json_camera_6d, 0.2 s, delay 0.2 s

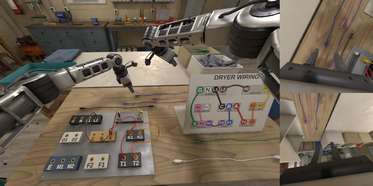R 183 -169 522, 66 25 71, -46 -61 65, 26. L -54 -33 601, 33 60 73, 28 68 -68, 50. Base. Head 0 45. Camera 1296, 0 -71 -71
{"right": {"position": [0.183, -0.169, 0.522], "rotation": [-0.596, 0.749, 0.288, -0.456, -0.612, 0.646], "gripper": 0.026}, "left": {"position": [-0.054, -0.033, 0.601], "rotation": [0.901, -0.431, -0.054, 0.283, 0.677, -0.680], "gripper": 0.050}, "base": [0.000, 0.000, 0.000], "head": [0.002, 0.785]}

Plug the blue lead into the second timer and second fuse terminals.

{"right": {"position": [0.183, -0.169, 0.522], "rotation": [-0.596, 0.750, 0.288, -0.457, -0.611, 0.646], "gripper": 0.026}, "left": {"position": [-0.043, -0.025, 0.615], "rotation": [0.901, -0.431, -0.054, 0.283, 0.677, -0.680], "gripper": 0.026}, "base": [0.000, 0.000, 0.000], "head": [0.001, 0.785]}
